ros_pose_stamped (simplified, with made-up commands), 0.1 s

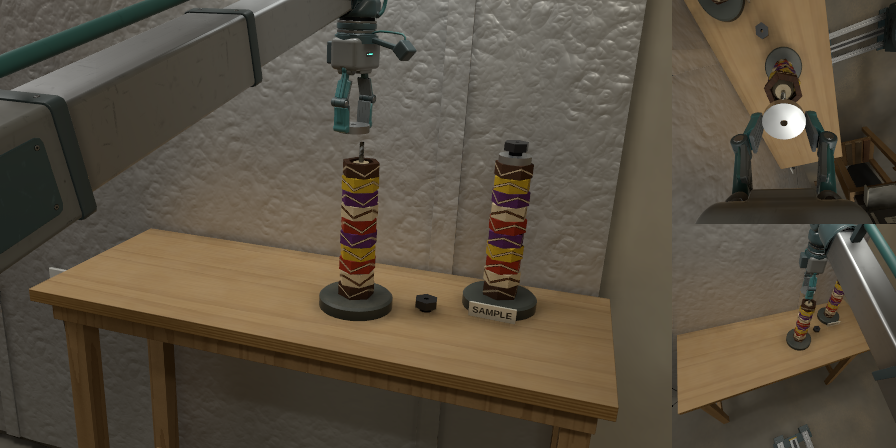R 999 -74 324, 0 0 -100, -96 28 0, 53. Camera -42 -410 506, 90 31 -31, 34 -94 3
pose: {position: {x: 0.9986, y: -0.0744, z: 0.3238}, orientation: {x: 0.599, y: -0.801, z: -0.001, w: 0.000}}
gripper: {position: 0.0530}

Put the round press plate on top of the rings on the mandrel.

pose: {position: {x: 0.9936, y: -0.0909, z: 0.3183}, orientation: {x: 0.599, y: -0.801, z: -0.001, w: 0.000}}
gripper: {position: 0.0447}
